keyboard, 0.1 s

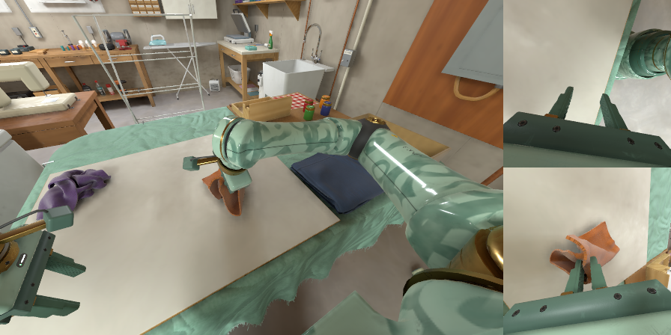R -69 340 335, -24 86 44, -41 -50 76, 13. L -307 348 81, 12 99 6, 47 -1 -88, 51. Base. Head -28 42. Camera 1300, 0 67 74, 100 0 0

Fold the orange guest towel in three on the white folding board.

R> d3 f11 s8 k1 l1 x6
